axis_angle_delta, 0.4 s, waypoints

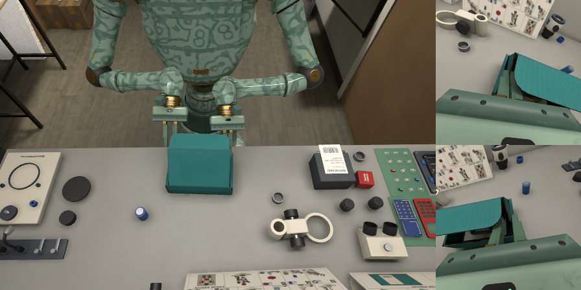R 434 -101 912, 83 -4 -55, -2 -100 3, 17. L 462 91 896, 84 1 -54, 7 -99 9, 2. Base. Camera 918 52 1683, -52 1 -85, 2 100 0

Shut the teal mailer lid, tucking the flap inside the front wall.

right position: 0.2 -3.0 2.1; rotation: -0.49 0.42 0.76 19.2; gripper: 2.1
left position: 0.0 0.0 0.0; rotation: 0.46 -0.28 0.84 0.3; gripper: 0.0
base: 0.0 0.0 0.0
